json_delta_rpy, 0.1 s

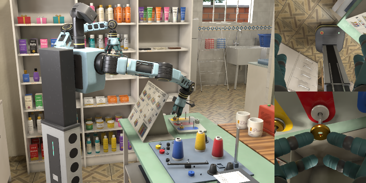R 512 -344 69, -18 29 -94, -85 -52 0, 16, tips 19 -16 109, 19 16 109, -19 12 107, -19 -11 107. L 472 147 417, 0 0 -100, 0 -100 0, 112, tips 19 66 131, 19 -66 131, -19 -66 131, -19 66 131. Base. Camera -1008 -1306 672, 75 62 -24, 64 -77 -1

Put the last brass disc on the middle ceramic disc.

{"right": {"position": {"x": 0.0, "y": 0.1, "z": -2.7}, "grip": 0.00}}
